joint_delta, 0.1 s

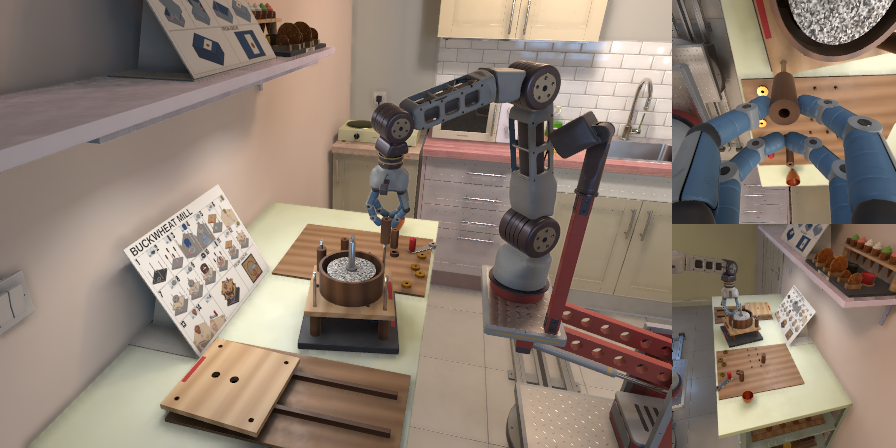R joints -36 8 98 -7 78 38, 688 240 257, 0 -14 -99, 100 -1 0, 19, tips 18 -17 147, 18 18 147, -18 7 143, -18 -7 143. Torso joints 338. Base. Camera 554 1312 746, 22 -88 -43, -97 -25 1

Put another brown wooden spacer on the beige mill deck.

R500501505500494501486t500509497i500488496m500498499r500502499 B500500500
